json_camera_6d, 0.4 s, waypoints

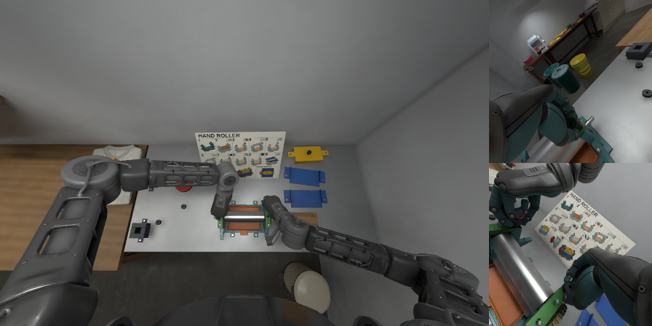R 103 201 728, -1 36 93, -35 -87 33, 16, tips 14 30 124, 24 60 125, 7 63 125, -10 43 55. L -106 201 729, 0 37 93, 29 -89 35, 16, tips 16 -29 124, 25 -61 126, 5 -60 125, -10 -43 56. Base. Head 0 69. Camera 1722, 0 -36 -93
{"right": {"position": [0.103, 0.201, 0.728], "rotation": [-0.936, 0.325, -0.138, -0.353, -0.874, 0.333], "gripper": 0.016, "thumb": [0.014, 0.030, 0.124], "index": [0.024, 0.060, 0.125], "middle": [0.007, 0.063, 0.125], "ring": [-0.010, 0.043, 0.055]}, "left": {"position": [-0.106, 0.201, 0.729], "rotation": [-0.957, -0.270, 0.111, 0.291, -0.890, 0.350], "gripper": 0.016, "thumb": [0.016, -0.029, 0.124], "index": [0.025, -0.061, 0.126], "middle": [0.005, -0.060, 0.125], "ring": [-0.010, -0.043, 0.056]}, "base": [0.000, 0.000, 0.000], "head": [0.001, 1.201]}

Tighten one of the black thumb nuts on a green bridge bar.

{"right": {"position": [0.103, 0.201, 0.728], "rotation": [-0.928, -0.348, 0.130, 0.372, -0.866, 0.333], "gripper": 0.002, "thumb": [0.019, 0.054, 0.115], "index": [0.022, 0.050, 0.121], "middle": [0.006, 0.050, 0.119], "ring": [-0.010, 0.043, 0.055]}, "left": {"position": [-0.107, 0.201, 0.729], "rotation": [-0.515, -0.798, 0.311, 0.857, -0.477, 0.194], "gripper": 0.001, "thumb": [0.017, -0.050, 0.117], "index": [0.021, -0.045, 0.120], "middle": [0.006, -0.054, 0.123], "ring": [-0.010, -0.043, 0.056]}, "base": [0.000, 0.000, 0.000], "head": [0.001, 1.201]}
